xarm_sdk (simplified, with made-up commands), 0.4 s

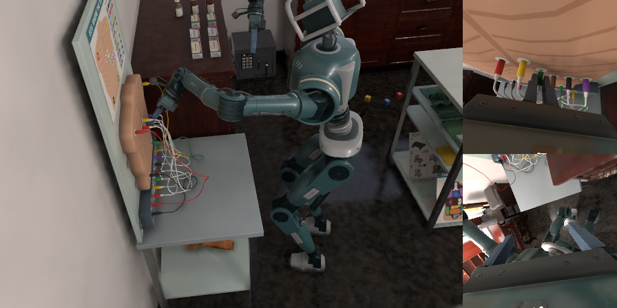R 323 -87 1175, -5 60 -80, 17 -79 -59, 110. L 644 297 1051, 56 46 -69, 30 -89 -35, 11. Base. Camera 18 1448 2028, 20 -71 -68, -97 -23 -4
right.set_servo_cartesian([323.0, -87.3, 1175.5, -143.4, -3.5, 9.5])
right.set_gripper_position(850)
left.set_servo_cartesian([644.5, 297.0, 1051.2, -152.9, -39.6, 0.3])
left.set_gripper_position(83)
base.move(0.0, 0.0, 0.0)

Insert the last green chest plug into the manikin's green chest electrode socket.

right.set_servo_cartesian([323.7, -87.1, 1175.3, -143.4, -3.5, 9.5])
left.set_servo_cartesian([657.1, 302.5, 1051.3, -152.7, -40.0, 0.2])
left.set_gripper_position(0)
